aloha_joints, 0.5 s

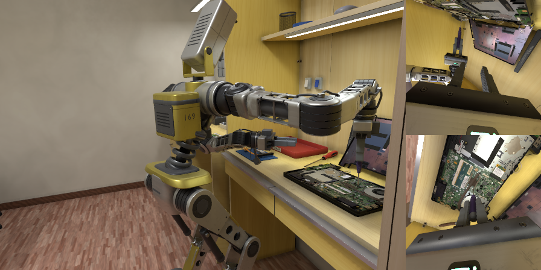R joints 111 103 -104 111 88 -98 76, 292 -493 125, 0 -1 -100, 92 39 0, 13. L joints 32 -3 -89 108 -35 -42 62, 260 -273 141, 46 -89 0, 89 46 0, 36. Torso joints 313. Base. Camera -572 -837 399, 58 78 -22, 80 -60 -5
[0.562, -0.054, -1.561, 1.889, -0.607, -0.734, 1.087, 0.32, 1.945, 1.795, -1.822, 1.942, 1.530, -1.709, 1.327, 0.12, 0.313, 0.000, 0.000, 0.000]

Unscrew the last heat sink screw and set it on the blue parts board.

[0.562, -0.054, -1.561, 1.886, -0.607, -0.733, 1.088, 0.32, 1.935, 1.798, -1.826, 1.940, 1.529, -1.691, 0.123, 0.00, 0.313, 0.000, 0.000, 0.000]
